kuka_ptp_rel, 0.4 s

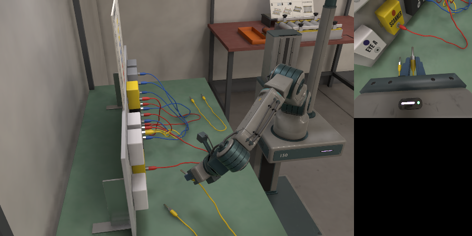R joints 36 49 -11 62 -35 79 110, 431 -523 134, -54 -43 -73, -61 79 -1, 14. Torso joints 414. Base. Camera 1192 -649 821, -85 10 -52, 13 99 -2

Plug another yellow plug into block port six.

PTP_REL {A1 0.35, A2 -18.33, A3 -0.61, A4 19.05, A5 -4.87, A6 -10.09, A7 -9.18}
GRIP(0.0)
